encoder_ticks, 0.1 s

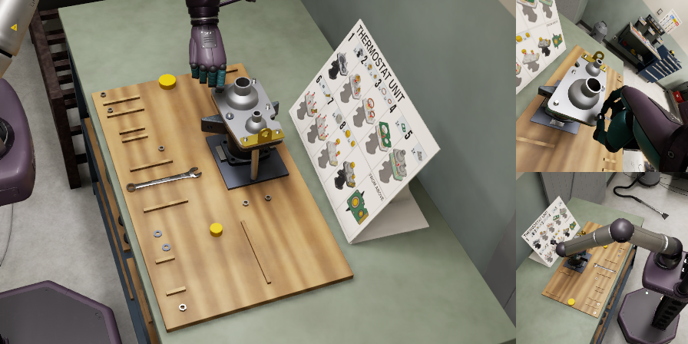R joints -36 53 -20 76 -16 74 128, 562 116 996, 0 0 -100, -17 -99 0, 5, tips 18 33 106, 19 60 108, 7 45 63, -10 43 56, -22 42 51. Torso joints 782. Base. Camera 175 -1045 2104, 26 61 -75, 94 -35 5
1635,2650,1823,2910,1867,2885,3509,5,18,33,106,19,60,108,7,45,63,-10,43,56,-22,42,51,782,0,0,2048

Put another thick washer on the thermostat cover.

1635,2653,1823,2910,1867,2882,3510,0,18,38,104,19,55,106,7,45,63,-10,43,55,-21,42,51,782,0,0,2048
